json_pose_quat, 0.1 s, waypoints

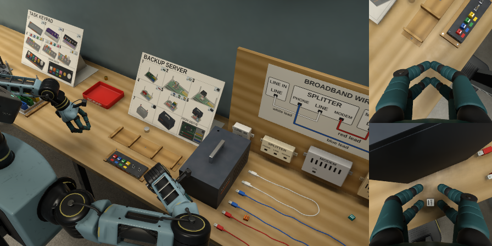R 419 -305 833, 38 -15 -91, -36 -93 0, 26, tips 19 -21 131, 19 21 131, -19 21 131, -19 -21 131. L 453 201 901, 23 -31 -92, -81 -58 0, 0, tips 19 7 130, 19 -7 130, -19 -7 131, -19 7 130. Base. Camera -162 -695 1872, 61 40 -69, 54 -84 0
{"right": {"position": [0.419, -0.305, 0.833], "rotation": [0.039, 0.961, -0.182, 0.204], "gripper": 0.026, "thumb": [0.019, -0.021, 0.131], "index": [0.019, 0.021, 0.131], "middle": [-0.019, 0.021, 0.131], "ring": [-0.019, -0.021, 0.131]}, "left": {"position": [0.453, 0.201, 0.901], "rotation": [0.089, 0.872, -0.447, 0.179], "gripper": 0.000, "thumb": [0.019, 0.007, 0.130], "index": [0.019, -0.007, 0.130], "middle": [-0.019, -0.007, 0.131], "ring": [-0.019, 0.007, 0.130]}, "base": [0.000, 0.000, 0.000]}

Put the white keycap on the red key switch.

{"right": {"position": [0.418, -0.304, 0.823], "rotation": [0.038, 0.961, -0.181, 0.204], "gripper": 0.027, "thumb": [0.019, -0.022, 0.131], "index": [0.019, 0.022, 0.131], "ring": [-0.019, -0.022, 0.132]}, "left": {"position": [0.454, 0.200, 0.901], "rotation": [0.090, 0.870, -0.450, 0.179], "thumb": [0.019, 0.005, 0.130], "index": [0.019, -0.002, 0.128], "middle": [-0.019, -0.003, 0.129], "ring": [-0.019, 0.003, 0.129]}, "base": [0.000, 0.001, 0.000]}
